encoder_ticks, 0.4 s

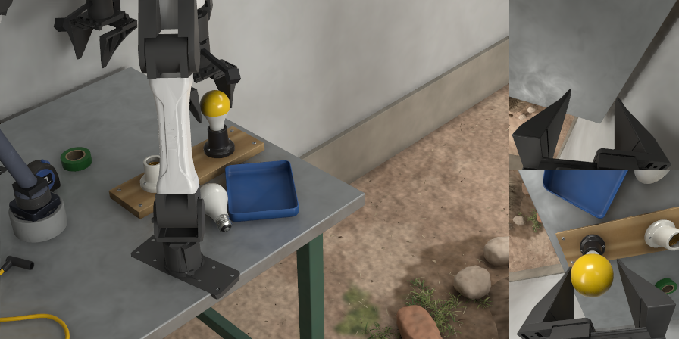R joints 32 19 83 77 89 -46, 355 -150 915, -1 1 -100, -98 20 1, 75. L joints 11 28 71 85 90 11, 389 225 918, -6 2 -100, 0 100 2, 75. Camera -745 -1097 1771, 65 51 -57, 58 -81 -6
2413,2268,2994,2928,3063,1523,75,2179,2366,2857,3010,3075,2177,75

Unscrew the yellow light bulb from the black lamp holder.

2357,2308,2940,2944,3062,2047,75,2179,2366,2857,3010,3075,2177,75
